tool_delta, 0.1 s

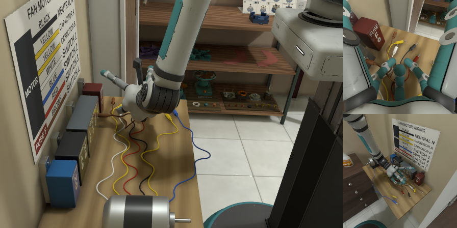R -83 486 815, -32 55 77, 71 68 -19, 89, tips 0 -119 127, 112 -36 129, 11 15 147, 12 -17 93, -17 -6 147. Base. Camera 556, 4 53 85, 100 -7 0

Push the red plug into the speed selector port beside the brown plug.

R505509503490512510500t500500500i500500500m500500500r500500500l500500500 B500500500
